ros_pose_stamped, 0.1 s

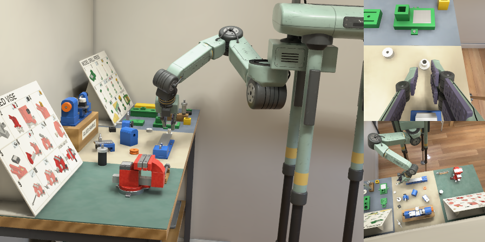R 575 -203 859, 0 -63 -78, -100 0 0, 22. Base. Camera 359 1742 1355, 8 -97 -24, -99 -10 4
pose: {position: {x: 0.5751, y: -0.2026, z: 0.8589}, orientation: {x: 0.667, y: -0.666, z: 0.237, w: 0.236}}
gripper: {position: 0.0216}
base: {forward: 0.0000, left: 0.0000, turn_left: 0.000}

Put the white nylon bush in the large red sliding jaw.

pose: {position: {x: 0.5748, y: -0.2182, z: 0.8395}, orientation: {x: 0.667, y: -0.665, z: 0.237, w: 0.236}}
base: {forward: -0.0001, left: 0.0001, turn_left: 0.000}
